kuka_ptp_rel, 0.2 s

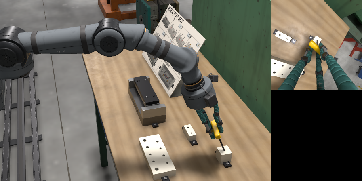R joints 11 2 78 42 -15 44 82, 818 -180 136, 36 -12 -92, 90 -22 38, 26. Torso joints 938. Base. Camera 335 -1057 966, 19 80 -56, 97 -25 -2

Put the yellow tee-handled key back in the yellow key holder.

PTP_REL {A1 0.18, A2 -0.12, A3 1.06, A4 -1.39, A5 0.20, A6 0.11, A7 -0.27}
GRIP(0.2)
